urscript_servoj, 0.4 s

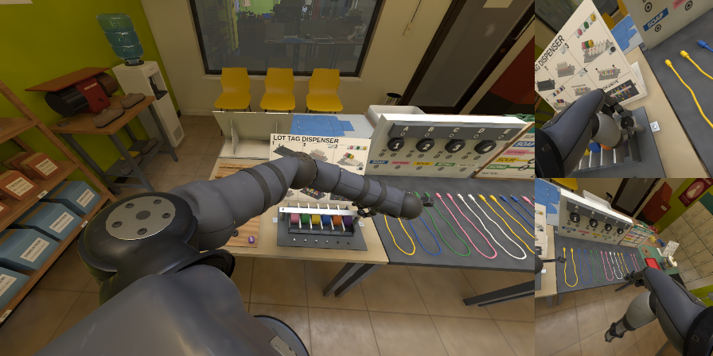R joints 110 54 -73 103 -99 95 -133, 533 -256 505, 0 0 -100, 100 0 0, 96, tips 15 -12 123, 21 106 124, 4 106 125, -13 107 122, -28 104 102. L joints 74 6 -97 61 45 -90 115, 644 84 97, 1 3 -100, -59 -81 -3, 10, tips 17 -30 124, 17 -65 125, 6 -45 63, -10 -42 57, -21 -41 51. Torso joints 767. Base. Head 46 45. Camera 107 57 681, 49 50 -71, 72 -70 0
servoj([1.9207, 0.9507, -1.2735, 1.8003, -1.7240, 1.6618, -2.3233]) # right
rq_move(0) # right
set_thumb([0.015, -0.012, 0.123]) # right
set_index([0.021, 0.106, 0.124]) # right
set_middle([0.004, 0.106, 0.125]) # right
set_ring([-0.013, 0.107, 0.122]) # right
set_little([-0.028, 0.104, 0.102]) # right
servoj([1.2944, 0.1091, -1.7015, 1.0562, 0.7790, -1.5741, 2.0102]) # left
rq_move(229) # left
set_thumb([0.017, -0.030, 0.124]) # left
set_index([0.017, -0.065, 0.125]) # left
set_middle([0.006, -0.045, 0.063]) # left
set_ring([-0.010, -0.042, 0.057]) # left
set_little([-0.021, -0.041, 0.051]) # left
set_torso([0.767])
set_base([0.000, 0.000, 0.0000])
set_head([0.8017, 0.7938])

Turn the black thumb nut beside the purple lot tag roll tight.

servoj([1.3037, 0.1876, -1.7248, 1.1852, 0.7355, -1.4819, 1.9039]) # left
rq_move(255) # left
set_thumb([0.021, -0.066, 0.107]) # left
set_index([0.021, -0.030, 0.108]) # left
set_ring([-0.010, -0.044, 0.056]) # left
set_little([-0.021, -0.042, 0.050]) # left
set_base([0.000, 0.000, 0.0003])
set_head([0.7994, 0.7936])
